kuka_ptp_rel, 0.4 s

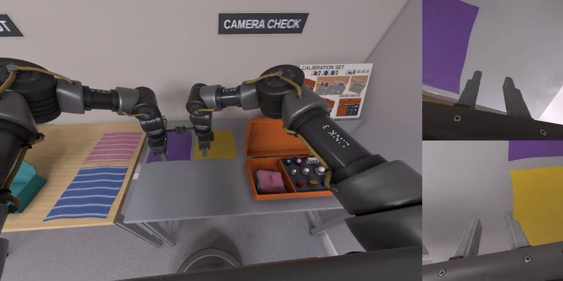R joints 98 -4 -113 71 -70 15 72, 565 -9 138, 0 0 -100, 100 7 0, 36. L joints 104 18 -122 93 -62 12 79, 552 171 137, 0 0 -100, -100 -8 0, 35. Torso joints 814. Base. Head -5 46. Camera 129 -6 661, 69 -6 -72, -9 -100 0

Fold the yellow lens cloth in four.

R: PTP_REL {A1 0.17, A2 -0.01, A3 0.26, A4 0.71, A5 -0.19, A6 -0.34, A7 0.63}
L: PTP_REL {A1 0.29, A2 0.67, A3 0.12, A4 1.19, A5 0.16, A6 -0.54, A7 -0.07}
SET_base({forward 92.0, left -4.2, turn_left -5.30})
